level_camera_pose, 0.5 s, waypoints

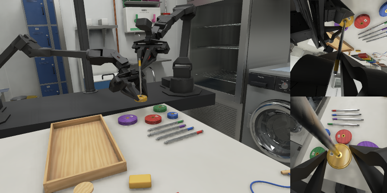R -26 222 726, 51 72 -48, -66 -3 -75, 47. L -21 108 734, -43 68 -60, 82 1 -57, 7. Camera 294, -1 29 96, 100 5 0
R493555432551572452434497425047 L495527433457568440582501443007

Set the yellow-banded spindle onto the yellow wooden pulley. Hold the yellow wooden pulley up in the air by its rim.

R493556431550572452433497426042 L495528433457567439582501443002
